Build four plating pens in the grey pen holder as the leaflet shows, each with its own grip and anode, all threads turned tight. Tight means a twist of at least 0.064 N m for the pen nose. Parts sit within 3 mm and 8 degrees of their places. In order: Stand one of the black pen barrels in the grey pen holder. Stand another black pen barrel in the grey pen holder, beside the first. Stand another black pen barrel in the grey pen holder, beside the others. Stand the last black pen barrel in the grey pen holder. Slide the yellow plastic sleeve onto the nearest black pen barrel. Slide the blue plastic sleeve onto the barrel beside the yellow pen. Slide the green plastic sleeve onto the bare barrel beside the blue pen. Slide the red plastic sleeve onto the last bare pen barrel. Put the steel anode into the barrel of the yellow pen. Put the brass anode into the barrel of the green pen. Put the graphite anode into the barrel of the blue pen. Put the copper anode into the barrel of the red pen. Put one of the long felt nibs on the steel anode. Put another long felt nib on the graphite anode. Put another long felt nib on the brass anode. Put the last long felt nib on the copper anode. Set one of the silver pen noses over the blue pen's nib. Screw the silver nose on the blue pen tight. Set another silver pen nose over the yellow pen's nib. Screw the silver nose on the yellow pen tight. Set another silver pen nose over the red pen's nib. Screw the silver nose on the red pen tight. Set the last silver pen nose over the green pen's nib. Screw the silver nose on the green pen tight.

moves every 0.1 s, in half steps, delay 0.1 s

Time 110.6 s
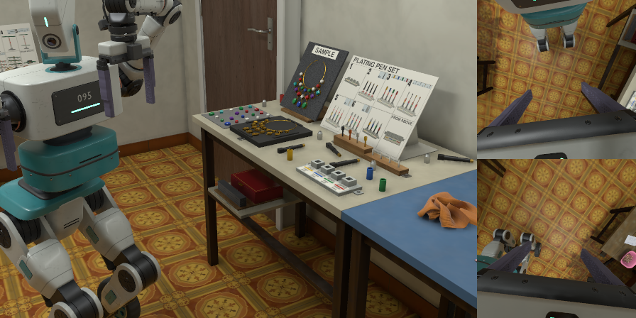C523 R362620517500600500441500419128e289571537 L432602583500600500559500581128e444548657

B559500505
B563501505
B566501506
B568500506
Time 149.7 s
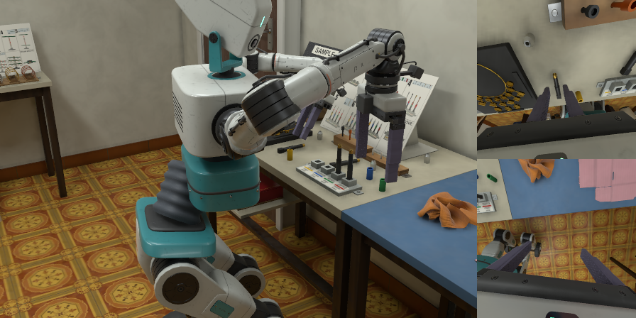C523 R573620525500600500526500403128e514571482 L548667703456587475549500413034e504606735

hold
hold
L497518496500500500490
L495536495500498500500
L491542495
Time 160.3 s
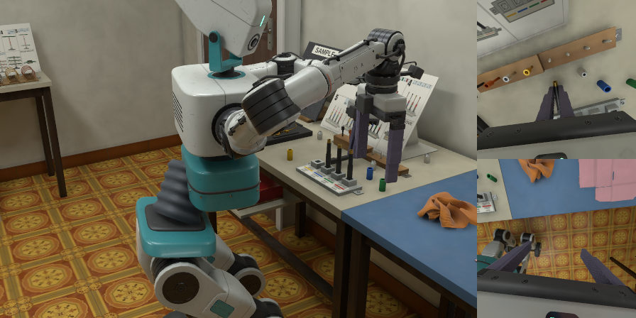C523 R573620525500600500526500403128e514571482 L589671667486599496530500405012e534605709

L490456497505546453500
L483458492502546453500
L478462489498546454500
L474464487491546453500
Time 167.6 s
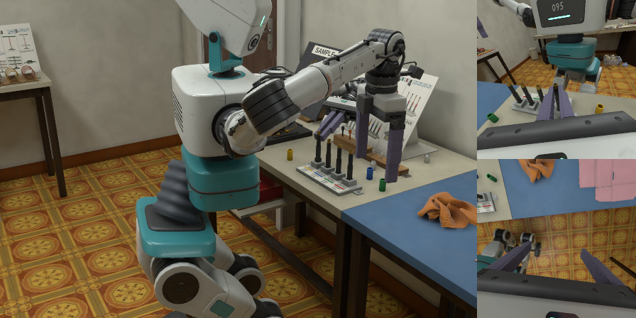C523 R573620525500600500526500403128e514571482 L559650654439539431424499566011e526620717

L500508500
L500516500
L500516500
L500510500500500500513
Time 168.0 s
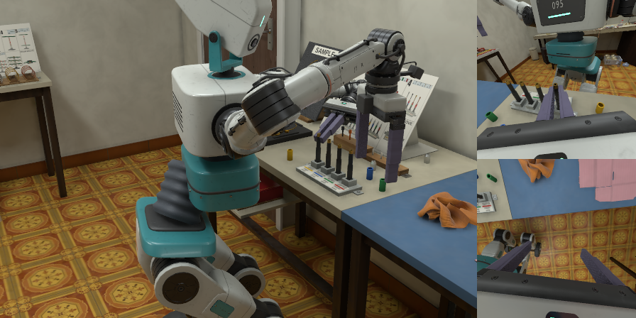C523 R573620525500600500526500403128e514571482 L559652654439539430424499565011e526621717

hold
hold
hold
hold
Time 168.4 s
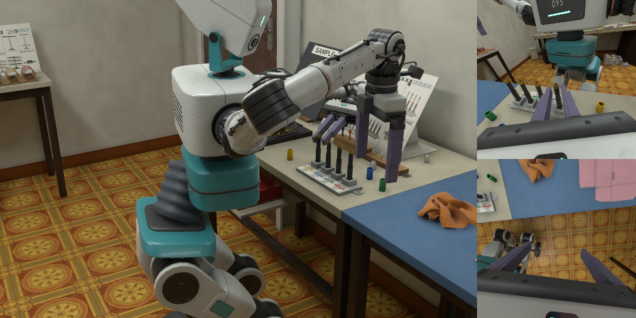C523 R573620525500600500526500403128e514571482 L559653654439539430424499565024e526622716

hold
L512492514
L524484527500500500506e522468485
L513478537509506491500e512438498
L488476544521512479513e487430524
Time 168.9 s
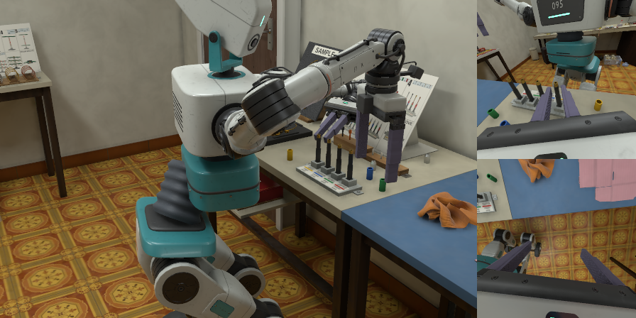C523 R573620525500600500526500403128e514570482 L561651657439538430424499565024e528619715

L458488548532516467500
L436508545539520460500
L427524543540522456500
L427538543540524452500
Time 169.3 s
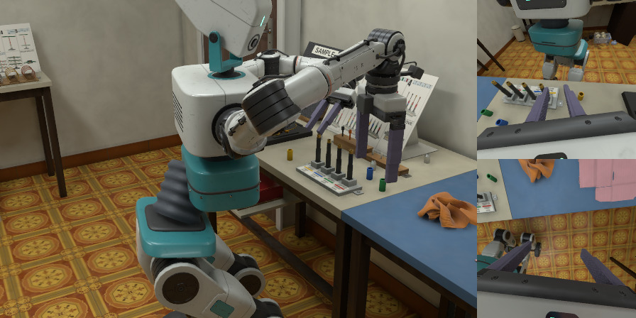C523 R573620525500600500526500403128e514571482 L551650668446569453434500575037e515603728

L439548537536522453500
L454554531530520457500
L473550522523516464500
L486540514514514474500
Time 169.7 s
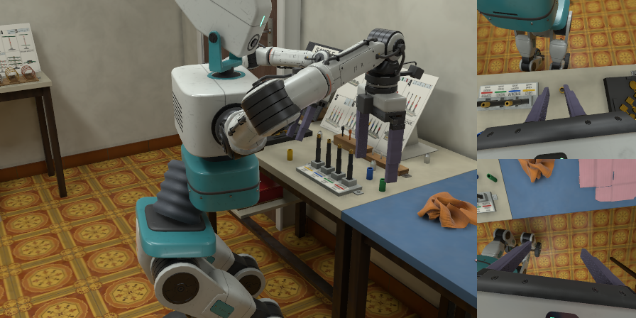C523 R573620525500600500526500403128e514571482 L539661675469593481447500585037e501601736

L493526507508508485500
hold
L500502500
L500500500500500500500
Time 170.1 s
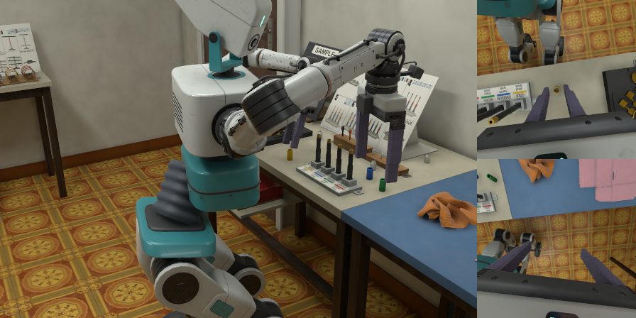C523 R573620525500600500526500403128e514571482 L538665677478597487451500587037e499602737

hold
hold
L500502500500500500492
L500518500
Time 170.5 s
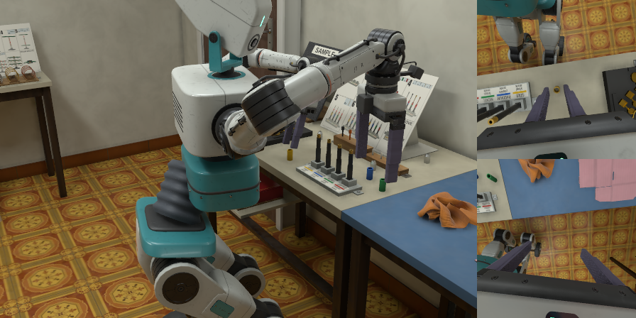C523 R573620525500600500526500403128e514571482 L538665677478597487451500587037e499602737

L500536500e502508500
L500540500e502510500
L500534500e504508497
L500520500
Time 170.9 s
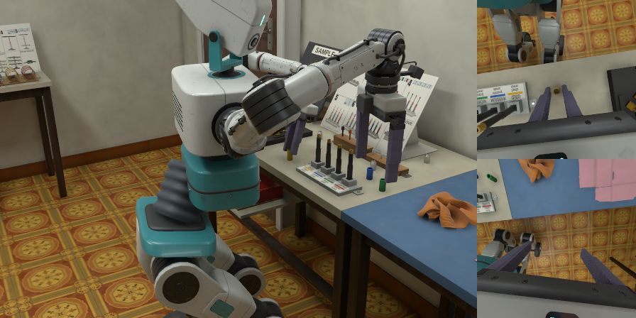C523 R573620525500600500526500403128e514570482 L538672677477597487451500587029e499604737

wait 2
L498500500500500500471
hold
L500500500
hold
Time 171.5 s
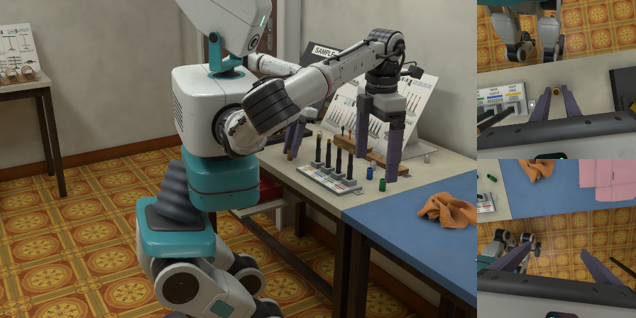C523 R573620525500600500526500403128e514571482 L538674677478597487451500587029e499604737

hold
hold
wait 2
L502478498
L505452493
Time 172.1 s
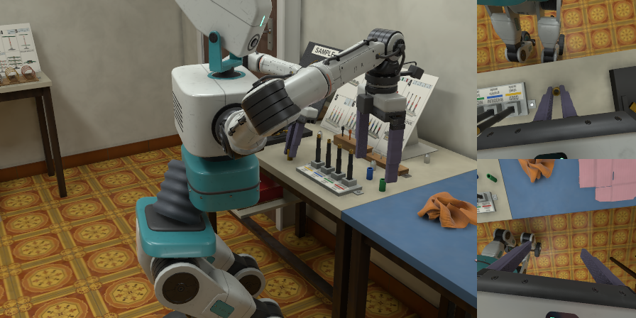C523 R573620525500600500526500403128e514571482 L538673677477597487451500587018e499604737

L516428486
L524414481
L531408473
L538410466e546454467
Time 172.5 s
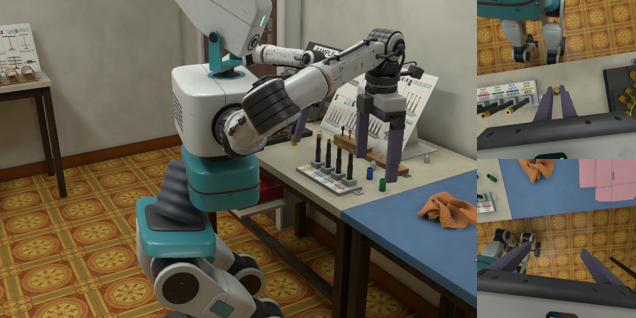C523 R573620525500600500526500403128e514571482 L542657673478597487451500587018e502599735

L546420457e553452458
L556432450
L558456450
L554476452
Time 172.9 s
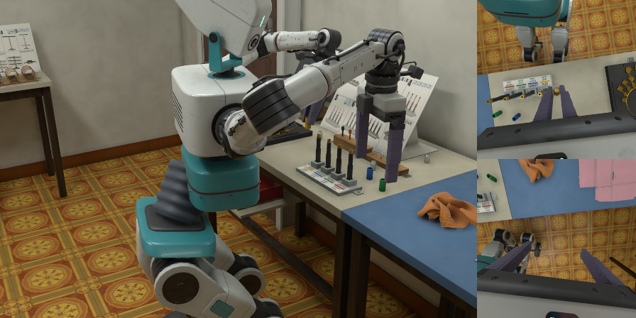C523 R573620525500600500526500403128e514571482 L553640663477597488451500587018e514590726

L543490462
L531498473
L516500486
L505500495
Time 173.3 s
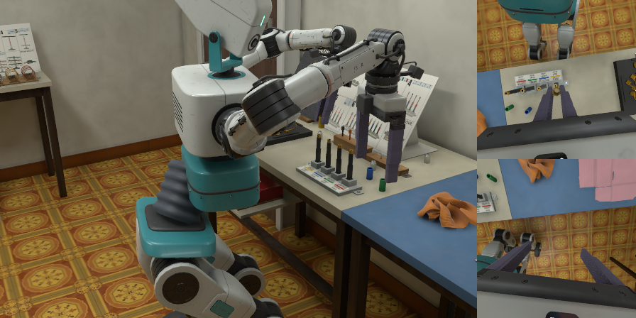C523 R573620525500600500526500403128e514571482 L561638656477597488451500587018e524587717

hold
hold
hold
L489516495
L481532491
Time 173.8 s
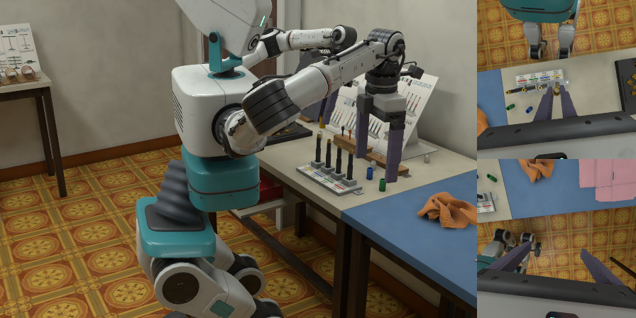C523 R573620525500600500526500403128e514571482 L561638656478597487451500587018e524587716

L487532494
L496524499
L500514500
hold
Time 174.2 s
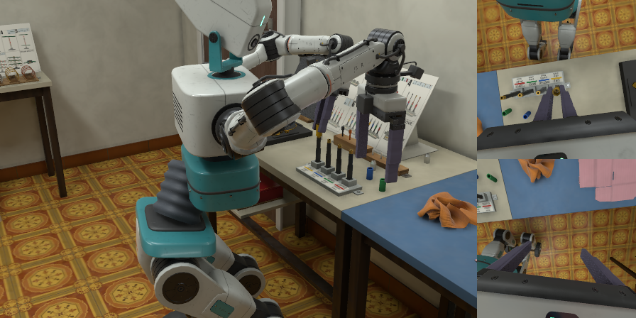C523 R573620525500600500526500403128e514571482 L559645655477597487451500587018e524590718

hold
hold
L500510500
L500522500
L500530500e500508502
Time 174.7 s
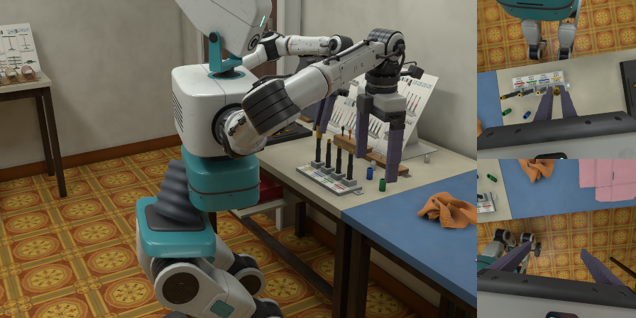C523 R573620525500600500526500403128e514571482 L559646655478597487451500587018e524591718

L500534500e500508502
L500532500
L500528500
L500520500
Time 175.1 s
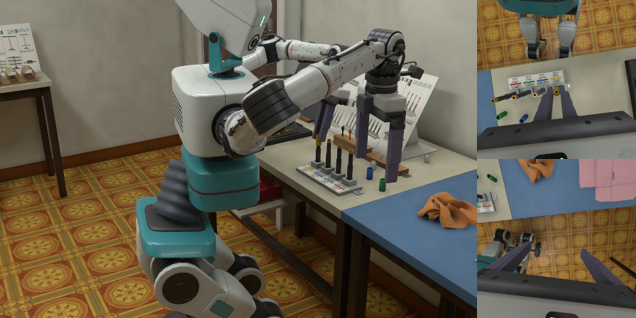C523 R573620525500600500526500403128e514571482 L559653655477597487451500587018e524594719

L500510500500500500512
hold
hold
hold
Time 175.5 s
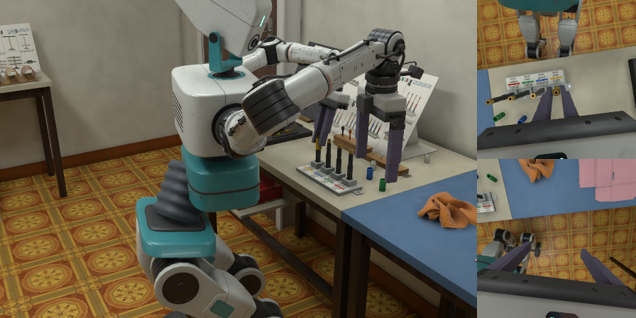C523 R573620525500600500526500403128e514571482 L559655655478597487451500587030e524595719

hold
L500500500
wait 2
L500478500
L504456497500500500503
L521446489501500496500
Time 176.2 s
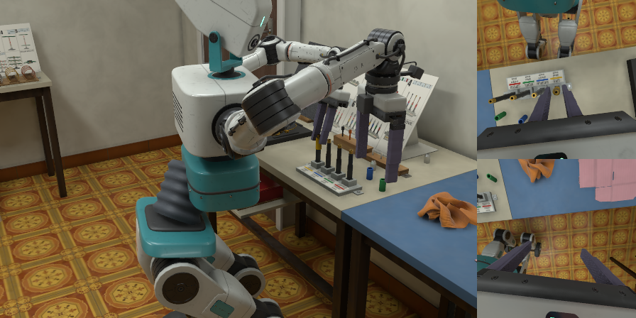C523 R573620525500600500526500403128e514571482 L559651654478597487451500587030e524593718

L541448478503500494506
L566468466507500491500
L585496458509500489500
L591518455506500487500e545492429
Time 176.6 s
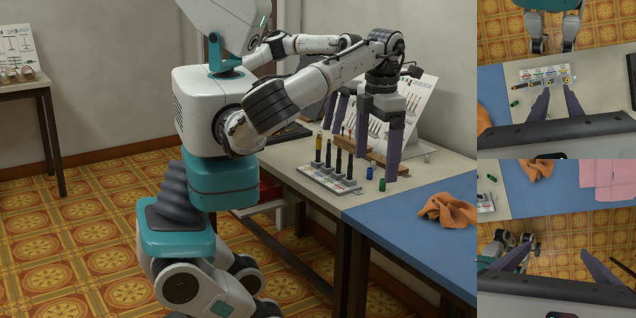C523 R573620525500600500526500403128e514571482 L570644649483598491451500587036e529589711

L587532457506500485500
R500500500 L581548460508500485500
L574562465508500485500
L559566472506500487500
